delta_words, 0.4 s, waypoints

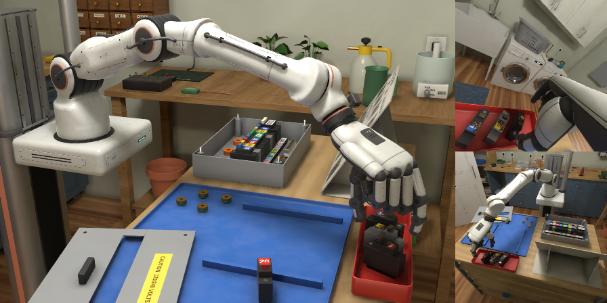R 292 479 873, 9 99 -9, 70 -13 -70, 60, tips 21 10 177, 21 122 178, 9 62 105, -14 57 92, -30 56 84. Base. Camera 599, -1 36 93, 100 2 0

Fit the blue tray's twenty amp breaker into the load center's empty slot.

R left 128 up 12 near 34 tipaway 3 cw 24 tipleft 2 open 2t500499500i500502500m500500500r500500501l500500500 B500500500
